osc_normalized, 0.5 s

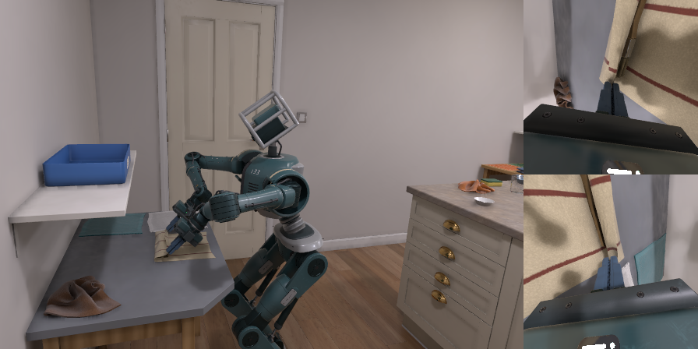R 448 -132 799, 71 -2 -71, 70 -4 71, 2. L 465 92 800, 71 -3 -71, -71 3 -71, 2. Base. Camera 565 1397 1426, -32 -92 -24, -95 32 4

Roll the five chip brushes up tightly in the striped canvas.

[-0.062, 0.002, -0.076, 0.000, 0.000, 0.000, 0.95, -0.061, -0.002, -0.077, 0.000, 0.000, 0.000, 0.94, 0.000, 0.000, 0.000]
